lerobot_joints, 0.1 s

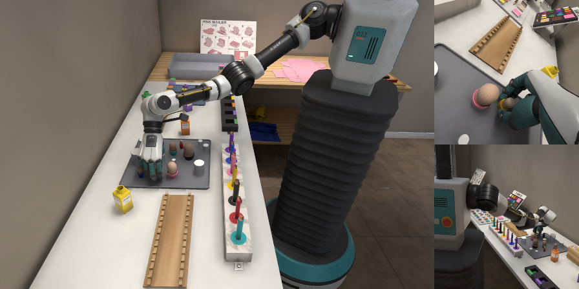R joints 43 34 44 56 -70 -59, 554 -490 27, -1 1 -100, 87 49 0, 15, tips 16 33 124, 24 63 125, 7 64 125, -10 40 64, -21 39 57. Torso joints 375. Base. Camera 1061 -7 620, -73 -38 -57, -48 88 3
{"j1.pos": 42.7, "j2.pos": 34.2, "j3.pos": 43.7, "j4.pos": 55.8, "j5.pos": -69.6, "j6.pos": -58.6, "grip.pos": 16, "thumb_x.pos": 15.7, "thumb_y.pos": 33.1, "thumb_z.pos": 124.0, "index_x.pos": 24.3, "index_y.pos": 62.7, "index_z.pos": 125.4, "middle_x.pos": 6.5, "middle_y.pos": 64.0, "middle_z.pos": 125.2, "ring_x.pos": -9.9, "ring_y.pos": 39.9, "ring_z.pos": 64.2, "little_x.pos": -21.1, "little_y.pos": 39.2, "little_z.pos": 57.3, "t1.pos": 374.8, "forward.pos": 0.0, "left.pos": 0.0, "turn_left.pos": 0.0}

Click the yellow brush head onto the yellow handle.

{"j1.pos": 41.8, "j2.pos": 34.8, "j3.pos": 47.0, "j4.pos": 55.8, "j5.pos": -71.0, "j6.pos": -56.3, "grip.pos": 0, "thumb_x.pos": 17.1, "thumb_y.pos": 49.3, "thumb_z.pos": 119.1, "index_x.pos": 22.5, "index_y.pos": 54.3, "index_z.pos": 122.2, "middle_x.pos": 5.5, "middle_y.pos": 56.1, "middle_z.pos": 122.1, "ring_x.pos": -10.0, "ring_y.pos": 39.9, "ring_z.pos": 61.2, "little_x.pos": -20.4, "little_y.pos": 40.2, "little_z.pos": 55.4, "t1.pos": 374.8, "forward.pos": 0.0, "left.pos": 0.0, "turn_left.pos": 0.0}
